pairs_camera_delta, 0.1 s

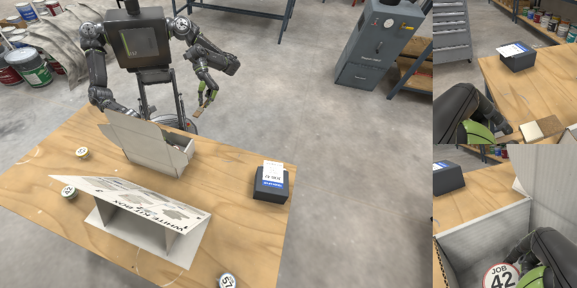R -186 30 915, 59 33 74, 32 74 -59, 29, tips 14 16 124, 14 74 125, 6 45 63, -10 43 56, -22 42 51. L -53 -174 910, -27 93 26, -90 -34 27, 2, tips 17 -34 125, 16 -55 125, 6 -45 63, -11 -43 56, -22 -42 51. Base. Camera 767, 1 -62 -78

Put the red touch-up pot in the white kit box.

R: position x=+0 y=+0 z=+0 grip=+2 thumb thumb_x=+0 thumb_y=-2 thumb_z=+0 index index_x=+0 index_y=+2 index_z=+0 middle middle_x=+0 middle_y=+0 middle_z=+0 ring ring_x=+0 ring_y=+0 ring_z=+0 little little_x=+1 little_y=+0 little_z=+0 | L: position x=+0 y=+0 z=+0 rotation rx=+0.0 ry=+0.0 rz=+0.0 grip=-2 thumb thumb_x=+2 thumb_y=-14 thumb_z=-4 index index_x=+2 index_y=+13 index_z=-5 middle middle_x=+0 middle_y=+0 middle_z=+0 ring ring_x=+0 ring_y=+0 ring_z=+0 little little_x=+0 little_y=+0 little_z=+0 | base forward=+0 left=+0 turn_left=+0.0
